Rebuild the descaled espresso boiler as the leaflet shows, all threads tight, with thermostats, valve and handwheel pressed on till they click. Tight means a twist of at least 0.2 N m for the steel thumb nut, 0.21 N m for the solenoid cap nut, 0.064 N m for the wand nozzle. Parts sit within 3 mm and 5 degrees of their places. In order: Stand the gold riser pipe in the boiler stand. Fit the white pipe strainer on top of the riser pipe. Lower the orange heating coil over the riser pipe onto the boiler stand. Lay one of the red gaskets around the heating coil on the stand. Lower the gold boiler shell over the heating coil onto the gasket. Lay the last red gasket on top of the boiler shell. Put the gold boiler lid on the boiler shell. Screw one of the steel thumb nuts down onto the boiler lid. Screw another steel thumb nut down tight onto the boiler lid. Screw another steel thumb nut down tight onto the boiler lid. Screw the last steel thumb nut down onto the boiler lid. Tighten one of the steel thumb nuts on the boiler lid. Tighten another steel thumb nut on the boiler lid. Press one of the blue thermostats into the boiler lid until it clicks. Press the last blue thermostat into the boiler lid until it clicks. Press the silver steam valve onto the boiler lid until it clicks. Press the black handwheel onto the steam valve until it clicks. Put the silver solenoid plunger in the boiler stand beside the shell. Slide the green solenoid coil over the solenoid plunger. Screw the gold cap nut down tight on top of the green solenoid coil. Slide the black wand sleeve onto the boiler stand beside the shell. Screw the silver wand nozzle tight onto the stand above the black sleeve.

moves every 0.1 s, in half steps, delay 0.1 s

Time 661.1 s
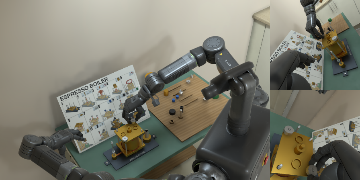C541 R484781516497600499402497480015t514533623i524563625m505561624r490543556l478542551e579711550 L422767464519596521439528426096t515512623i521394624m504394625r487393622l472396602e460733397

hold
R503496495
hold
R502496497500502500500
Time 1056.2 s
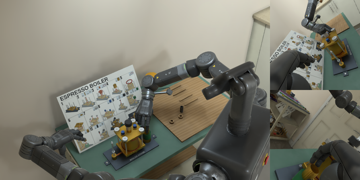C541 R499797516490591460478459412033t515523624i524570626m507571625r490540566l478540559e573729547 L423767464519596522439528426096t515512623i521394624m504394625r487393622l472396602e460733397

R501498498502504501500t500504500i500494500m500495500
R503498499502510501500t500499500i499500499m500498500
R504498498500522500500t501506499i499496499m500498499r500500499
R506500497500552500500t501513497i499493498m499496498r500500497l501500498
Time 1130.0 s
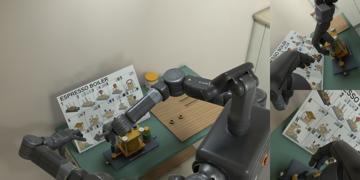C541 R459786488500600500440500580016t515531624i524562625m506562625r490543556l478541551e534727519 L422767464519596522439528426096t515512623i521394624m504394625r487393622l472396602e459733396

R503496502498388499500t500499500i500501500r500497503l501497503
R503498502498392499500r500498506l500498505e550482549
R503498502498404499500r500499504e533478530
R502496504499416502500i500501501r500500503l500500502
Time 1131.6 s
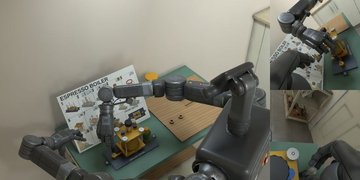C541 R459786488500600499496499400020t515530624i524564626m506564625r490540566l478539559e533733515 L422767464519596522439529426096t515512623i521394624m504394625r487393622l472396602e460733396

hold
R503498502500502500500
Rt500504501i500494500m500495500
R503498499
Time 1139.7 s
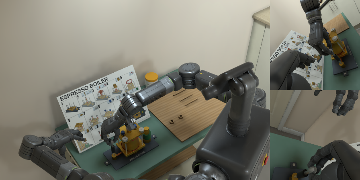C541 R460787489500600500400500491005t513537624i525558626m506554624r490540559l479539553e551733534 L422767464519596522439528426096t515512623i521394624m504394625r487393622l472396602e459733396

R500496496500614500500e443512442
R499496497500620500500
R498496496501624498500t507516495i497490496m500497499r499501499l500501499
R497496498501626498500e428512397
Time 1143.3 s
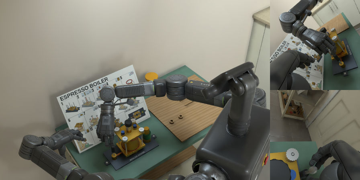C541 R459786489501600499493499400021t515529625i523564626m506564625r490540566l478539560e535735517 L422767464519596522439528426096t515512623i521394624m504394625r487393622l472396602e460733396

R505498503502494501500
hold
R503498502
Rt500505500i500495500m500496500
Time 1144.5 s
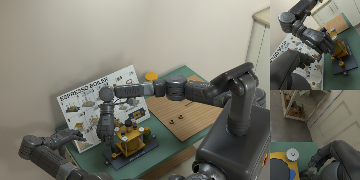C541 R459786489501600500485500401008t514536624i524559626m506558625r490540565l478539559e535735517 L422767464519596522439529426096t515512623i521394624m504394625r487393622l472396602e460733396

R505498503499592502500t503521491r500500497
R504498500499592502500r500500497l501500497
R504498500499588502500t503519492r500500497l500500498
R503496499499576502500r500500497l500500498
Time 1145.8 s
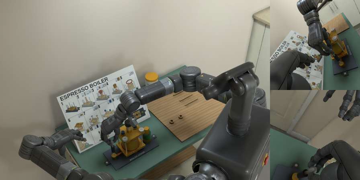C541 R460786489501600500404500473006t515537624i525558626m506557625r490541557l478541552e552738534 L422767464519596522439528426096t515512623i521394624m504394625r487393622l472396602e460733396

Rt502516494i497489496
Rt502514495i498490496m500494497r500501499
Rt502515495i498489496m500494497
R502496501503504499500t502518493i498488495m500492496
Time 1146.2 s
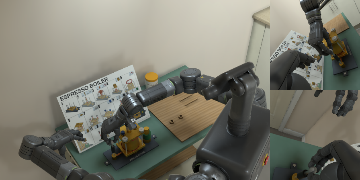C541 R460786489500600499402500482006t515537624i524558626m506557625r490542556l478542551e552740533 L422767464519596522439529426096t515512623i521394624m504394625r487393622l472396602e460733396

R502498501501534498500t502521492i497487495m500491496
R504498500500564500500
R504496500499552502500t502518493i497489496m500493497
R502496501500524500500t501514495i498490497m500495497
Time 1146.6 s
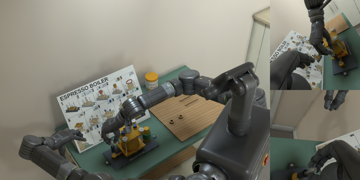C541 R460786488500600500400500510006t515537624i524558626m506557625r490543556l478542551e551740532 L422767464519596522439529426096t515512623i521394624m504394625r487393622l472396602e460733397

Rt502514495m499494497
Rt503517494i498489496m499493496
Rt503519493m499492496
R503498502500518500500t503521491i497488495m500491495
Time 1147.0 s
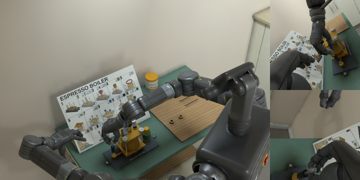C541 R460786488500600500401500515006t514536624i524558626m506557625r490543556l478542551e550741531 L422767464519596522439528426096t515512623i521394624m504394625r487393622l472396602e460733397

R503498502500552500500m500491496
R502496501502560501500i497488495
R502496501502536501500t504517494i497488496m500493497
Rt506517494m500494497
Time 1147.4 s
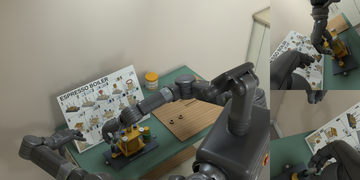C541 R460786488500600500410500543005t512537623i524558625m506555624r490543556l478542551e546743527 L422767464519596522439529426096t515512623i521394624m504394625r487393622l472396602e460733397

R503496502500502500500t507520493i497488496m500494497
Rt507521492i497487495m499493497
Rt507521492
R503498499500502500500
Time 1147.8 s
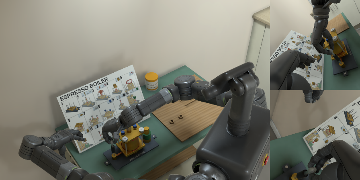C541 R460786489500600500411500546005t512537624i525558626m506554624r490543556l478542551e546743526 L422767464519596522439528426096t515512623i521394624m504394625r487393622l472396602e460733397

R503498499500522500500
R503498499500540500500
R503498499500532500500t508521492i496486494m500496498
hold
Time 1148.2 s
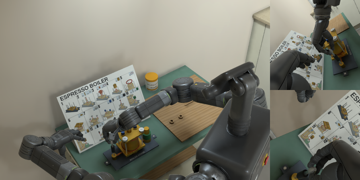C541 R460786488500600500420500560004t512537624i525557626m506554624r490543556l478542551e543744523 L422767464519596522439528426096t515512623i521394624m504394625r487393622l472396602e460733397

R502496501
Rt510521491m500495497
hold
Rt506511497i498493498m500497499
Rt499500500i500499500m500500501
R502498501500492500500t500499500i500501500m500501500
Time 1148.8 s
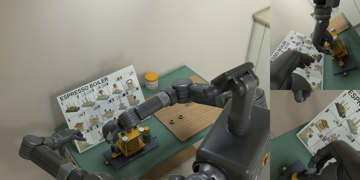C541 R460786488500600500422500562005t511537624i524558626m506555624r490543556l478542551e542744522 L422767464519596522439528426096t515512623i521394624m504394625r487393622l472396602e460733397

R502498501500478500500t500499500i500502500m500502500
R503498502500452500500t501499500i500502500m500503500
R503498502500424500500t501498500i500503500m500503500e537484544
R503498502500428500500t502494500i499505500m500508501r500500503l501498502
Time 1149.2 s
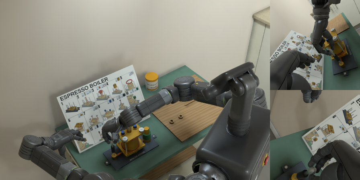C541 R460786489500600500409500542010t511534624i525560626m506557624r490543556l478542551e545744525 L422767464519596522439529426096t515512623i521394624m504394625r487393622l472396602e460733397

R503496499499460502500t502495500i499504499r500499503l501498503
Rt503497500r500498507l501498506
Rr500499504l500499505
hold
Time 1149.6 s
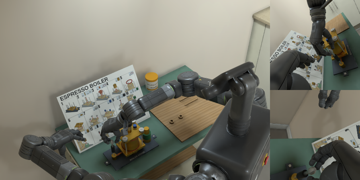C541 R460786489500600500401500517020t514529624i524564625m506564625r490541561l479539556e549742530 L422767464519596522439528426096t515512623i521394624m504394625r487393622l472396602e460733396

Rr500500502l500500502
R503498502l500500502
R505498503r500500502
Rm501500500r500500502
R504498500
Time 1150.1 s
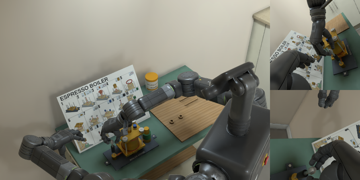C541 R460786489500600500401500517020t515529624i524565625m506564625r490541564l478539559e550742530 L422767464519596522439528426096t515512623i521394624m504394625r487393622l472396602e460733396

hold
Rr500499501
hold
Rt500502500i500498500m500497500
R500498500t500504500i500496500m500495500
R498500499
R499498497500502500500t500503500i500496500m500495500
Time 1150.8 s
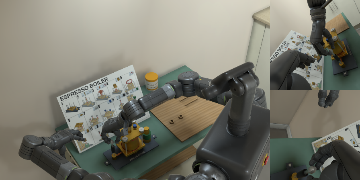C541 R460786489500600500402500517017t515531624i524563625m507562625r490540566l478539559e550742531 L422767464519596522439528426096t515512623i521394624m504394625r487393622l472396602e460733396

R501498498501504498500t500503500i500496500m500495500
R503498499500508500500t500503500i500495500m500495500
R503498499500514500500t500499500i500499500m500499500
R504498498500534500500t501508498i499497499m499496498r500500499l501500499
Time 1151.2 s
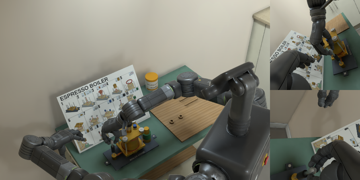C541 R460786489500600500402500520010t515534624i524559626m507557626r490540566l478539559e549742530 L422767464519596522439528426096t515512623i521394624m504394625r487393622l472396602e460733396

R504498498500552500500t502517494i498493497m499492495r500500497l501500497
R503498499500562500500t503522492i498490496m499489494
R503498499500560500500i498490496r500500497l501500497e466504462
R501496498500538500500t505520492i498489496r500500497l501501498
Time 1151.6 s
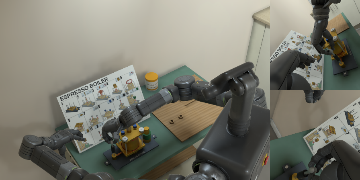C541 R460786488500600500413500550006t513536623i524558625m506555624r490540564l479539557e545744525 L422767464519596522439528426096t515512623i521394624m504394625r487393622l472396602e460733396

Rt507520492m499491496r500500497l500501498
Rr500500497l500500498
Rt509519492r500500497l500500498
hold
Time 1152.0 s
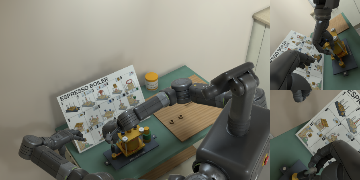C541 R460786488500600500423500564004t511537623i524558625m506555624r491540560l479540554e542744522 L422767464519596522439528426096t515512623i521394624m504394625r487393622l472396602e460733397

R502498501500524500500i497489496r499501498l500501498
R500498500500566500500
R501496498500576500500
R501496498502546501500t510520493r500501499l500501499
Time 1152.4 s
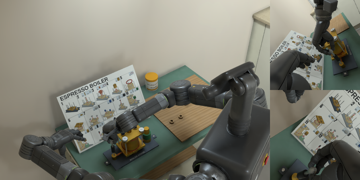C541 R460787488500600499437501578004t511537623i524557625m506554624r490540558l479541552e539745517 L423767464519596522439528426096t515512623i521394624m504394625r487393622l472396602e460733397

hold
Rt512521492r500501499
hold
R502498501500506500500
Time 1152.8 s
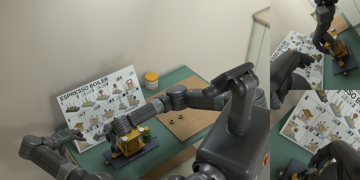C541 R460786488500600500453500588005t510537623i524557625m506555625r490541557l478542551e536745513 L422767464519596522439528426096t515512623i521394624m504394625r487393622l472396602e460733397

R502498501500536500500t512521492r500502499e477494471
R502498501500564500500e463480451
R503498499500552500500
hold
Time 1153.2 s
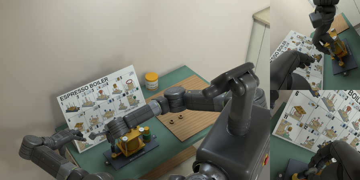C541 R460786488500600500474500597005t513536624i524557625m505556625r490543556l478542551e532744508 L422767464519596522439528426096t515512623i521394624m504394625r487393622l472396602e460733396

R503498502
Rm500488494
hold
Rt505511496i499495498m500494497e496492500
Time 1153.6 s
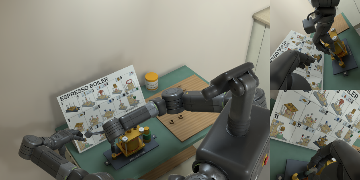C541 R460786488500600500483500599006t513536624i524556625m506557625r490543556l478542551e531743506 L422767464519596522439528426096t515512623i521394624m504394625r487393622l472396602e460733397

Rt500501500i500500501m499500500
R503498502500492500500t500499500i500501500m500501500e499482511
R503498502500478500500t501499500i500502500m500501500e507480525
R503498502500450500500t501498500i500503500m500502500
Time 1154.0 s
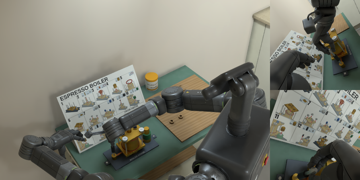C541 R459786488500600500481500598008t512535624i524557625m505558626r490543556l478542551e530741507 L422767464519596522439529426096t515512623i521394624m504394625r487393622l472396602e460733397

R503498502498416499500t501498500i500503500m500503500
R503498502500392500500t502495500i499506500m500506500r500498504l500499503e556486587
R505498503499384502500i499504500e564494582
R504496500499384502500m501503500r500498507l500498506
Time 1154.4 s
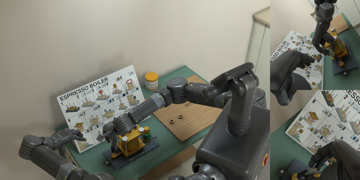C541 R460787488501600500434500575015t513532624i524561625m505562625r490543557l478541552e538738520 L422767464519596522439529426096t515512623i521394624m504394625r487393622l472396602e460733397

R503496499497386501500t501499500i500501500
R502494501499408502500l500500503
R499494502498448503500r500500502l501500502
Rr500500502
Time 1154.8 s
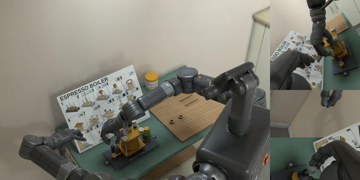C541 R460787489501600501400501509021t515529624i524564625m506565625r490541563l478539557e549737532 L423767464519596522439528426096t515512623i521394624m504394625r487393622l472396602e460733396

Rr500500502
Rl500500501
hold
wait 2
R503498499
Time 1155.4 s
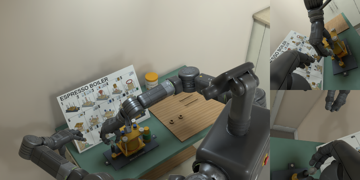C541 R460786488500600500400500501021t515529624i524564625m506565625r490541566l478539559e550737533 L422767464519596522439528426096t515512623i521394624m504394625r487393622l472396602e460733396

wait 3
Rt500504501i500496500m500495500
R503496499501502498500
Rt500504500i500495500m500494500
R502496501500504500500t500506500i500495500m500494500
R502498501499508502500i500495500m500497500
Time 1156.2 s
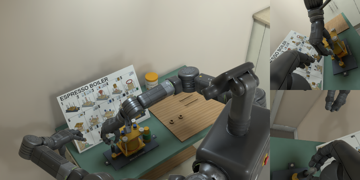C541 R460786488501600500400501502013t515532625i524560625m506560626r490541566l478539559e550737532 L422767464519596522439528426096t515512623i521394624m504394625r487393622l472396602e460733396

R503498499500516500500t500501500i500499500m500498499
R504500498500534500500t501509496i499496498m499495497r500500499l501500499
R503500499500552500500t502518493i498492496m499491495r500500497l501500497e475502479
R503498499500560500500t503522491i498489496m499489495
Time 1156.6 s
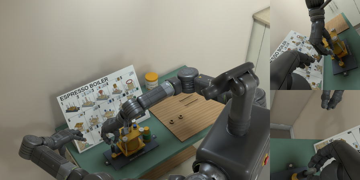C541 R460786488500600500401500515009t515534625i524558626m506558626r490541565l479539559e549738531 L422767464519596522439528426096t515512623i521394624m504394625r487393622l472396602e460733396

R501496498502558501500t503517494i498491497m500492496r500500497
R502496501502538501500t504513496i498494498m500493497r500500497l500500498
R502496501500516500500l500500498
R502496501500504500500t507516494i498494497m499491496r500500497l500501498
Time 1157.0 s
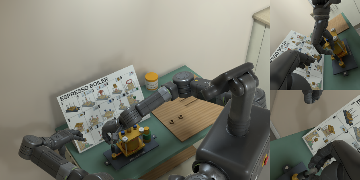C541 R460786488500600500413500550006t512536624i524556625m506557625r490540562l479539556e544739526 L422767464519596522439529426096t515512623i521394624m504394625r487393622l472396602e459733396

Rt507519493i499493497m499490495l500501498
R503498502t508521492i498492497m499489495r500501497l500501498
R503498502500524500500l500501498
R502498501500566500500l500501498
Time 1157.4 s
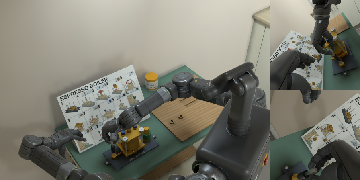C541 R460786488500600500414500551006t512536623i524556624m506557625r490541559l479541553e543739526 L422767464519596522439528426096t515512623i521394624m504394625r487393622l472396602e459733396

R502496501500574500500i498491496r499501498e457504446
R503496499500544500500
Rt512520492i498490496r499501499
hold
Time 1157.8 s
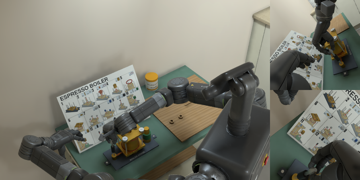C541 R460786488500600500440500580004t510537623i524557625m505555624r490542556l478542551e537740518 L422767464519596522439529426096t515512623i521394624m504394625r487393622l472396602e460733397

hold
R501496498501512498500i497489496m500493497r500501500
R501496498500522500500
R501496498500516500500t513519492
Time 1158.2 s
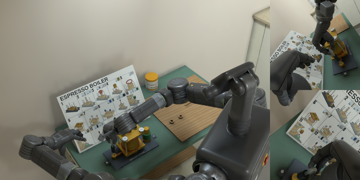C541 R460786488500600500443500582004t510537623i524557625m505555624r490542556l478542551e537740517 L423767464519596522439528426096t515512623i521394624m504394625r487393622l472396602e460733397

hold
hold
R500496500500496500500t511515495i498491497m500494497
R501496498500490500500t504505499i499497499m500498499
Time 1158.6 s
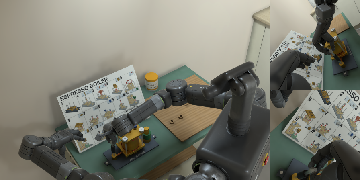C541 R460786488500600500448500586004t510538623i523557625m505555625r490543556l478542551e536740515 L422767464519596522439528426096t515512623i521394624m504394625r487393622l472396602e460733397

Rt500499500i500501500m500501500
Rt500499500i500501500m500501500
R503498499t501499500i500502500m500502500
Rt501498500i500502500m500502500
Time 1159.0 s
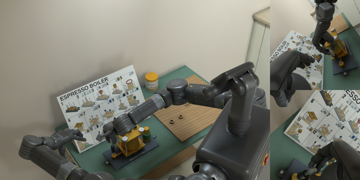C541 R460786488500600500445500583008t509535623i524559625m505557625r490543556l478542551e536740516 L422767464519596522439528426096t515512623i521394624m504394625r487393622l472396602e460733397

Rt502494500i500506500m500507500r500499501l500499501
Rt504493501i500506500m501509500r500498504l500499504
Rt504495501i500504500r500499503l500499503
Rt503499501i501500500m501502500r500499506l501499505
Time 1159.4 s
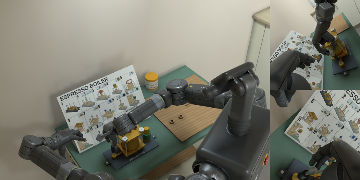C541 R460786488500600500445500583021t512529624i524565625m506565625r490541559l478541554e536740516 L422767464519596522439529426096t515512623i521394624m504394625r487393622l472396602e460733396

R503498502500498500500t502501500i500499500r500499505l501499504
R503498502500494500500m500498500r500499505l501499504
R502498501500482500500t501500500r500500502
R502498501499466502500r500500502
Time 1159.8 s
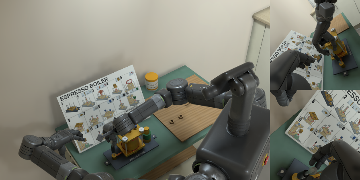C541 R460786488501600500442500581020t514530624i524564625m506565625r490540565l479539558e536740517 L422767464519596522439529426096t515512623i521394624m504394625r487393622l472396602e460733397

R503496502499438502500l500500501e535490548
R505498503500414500500
R503496502500402500500
R503498502499398502500e548486553
